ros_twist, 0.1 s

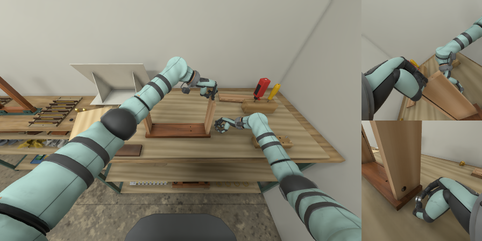R 564 -201 38, -20 63 -75, 95 30 -1, 3, tips 15 27 90, 16 49 92, 6 38 53. L 578 -143 243, -3 -35 -94, -17 93 -34, 0, tips 18 -37 68, 14 -43 105, 5 -36 62. Base. Head 0 42. Camera 114 -1 584, 69 0 -72, 0 -100 0

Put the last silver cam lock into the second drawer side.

right_twist: {linear: {x: 0.000, y: 0.000, z: 0.000}, angular: {x: 0.00, y: 0.00, z: 0.00}}
right_gripper: {position: 0.000}
right_thumb: {thumb_x: 0.000, thumb_y: 0.000, thumb_z: 0.000}
right_index: {index_x: 0.000, index_y: 0.000, index_z: 0.000}
right_middle: {middle_x: 0.000, middle_y: 0.000, middle_z: 0.000}
left_twist: {linear: {x: 0.000, y: 0.000, z: 0.000}, angular: {x: 0.00, y: 0.00, z: 0.00}}
left_gripper: {position: 0.000}
left_thumb: {thumb_x: 0.000, thumb_y: 0.000, thumb_z: 0.000}
left_index: {index_x: 0.000, index_y: 0.000, index_z: 0.000}
left_middle: {middle_x: 0.000, middle_y: 0.000, middle_z: 0.000}
cmd_vel: {linear: {x: 0.000, y: 0.000}, angular: {z: 0.00}}
head: {pan: 0.00, tilt: 0.00}
